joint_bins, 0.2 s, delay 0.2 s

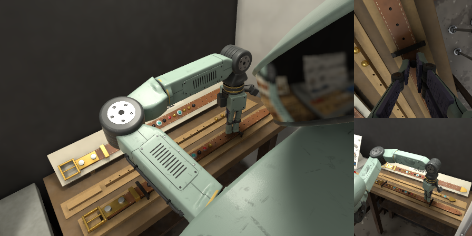R joints -18 109 79 110 69 93 17, 561 -290 44, 0 0 -100, -92 38 0, 11. Torso joints 580. Base. Camera 139 205 576, 67 -44 -60, -60 -80 -8

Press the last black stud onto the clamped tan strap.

128 127 129 129 129 127 128 0 128 128 128 128
